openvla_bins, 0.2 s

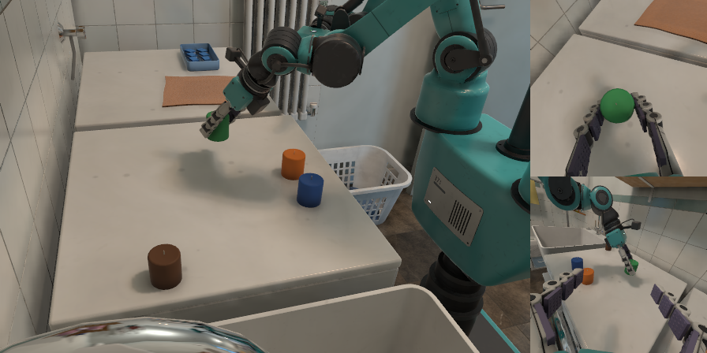R 58 -262 1070, -49 64 -60, -87 -29 40, 116. L -105 -113 985, -53 43 73, 62 -40 68, 48. Camera 534, 5 -84 -54

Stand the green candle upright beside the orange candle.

128 128 128 128 128 128 255 162 126 140 128 134 132 85
